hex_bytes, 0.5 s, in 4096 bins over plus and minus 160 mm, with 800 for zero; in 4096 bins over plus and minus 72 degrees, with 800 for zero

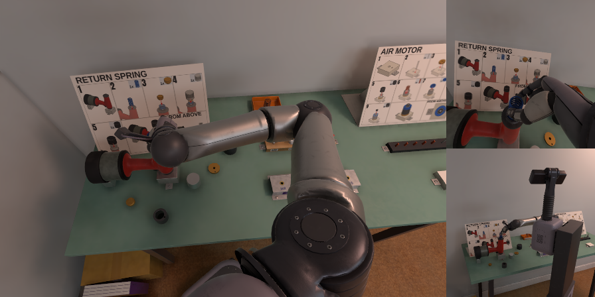R -191 477 356, -61 77 18, 27 -1 96, 13, tips 12 21 104, 13 55 105, 6 38 52, -8 36 47. Base. Head -37 57. Camera 716, 0 84 55, 100 0 0

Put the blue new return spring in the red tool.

7AE7F9863800800800FFF8138017FD800800800800800800800800800800800800800800
